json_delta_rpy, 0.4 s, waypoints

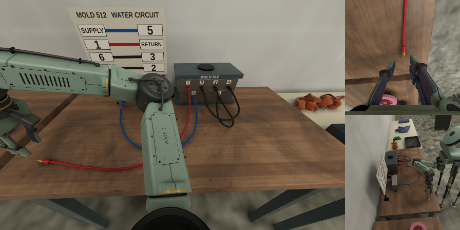R 488 431 107, 4 23 -97, -99 14 -1, 36. Base. Head -2 40. Camera 241 -3 417, 76 -3 -64, -4 -100 0

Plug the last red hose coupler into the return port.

{"arm": {"position": {"x": -4.5, "y": -6.8, "z": -85.2}, "rotation": {"roll": 0.0, "pitch": 0.5, "yaw": 0.4}}, "base": {"forward": -0.1, "left": 0.0, "turn_left": 0.0}}
